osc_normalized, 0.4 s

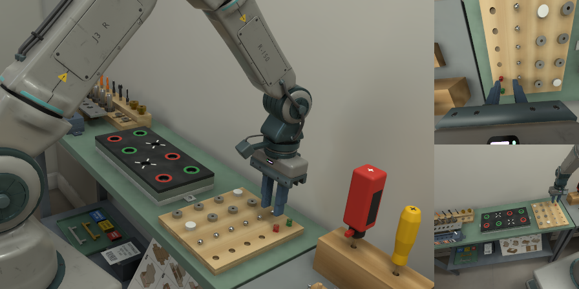R 537 -148 71, 0 0 -100, 23 97 0, 26. Base. Camera -146 -526 552, 72 56 -42, 64 -77 6

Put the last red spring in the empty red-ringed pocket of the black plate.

[-0.001, -0.087, -0.081, 0.000, 0.000, 0.000, 0.53, 0.000, 0.000, 0.000]
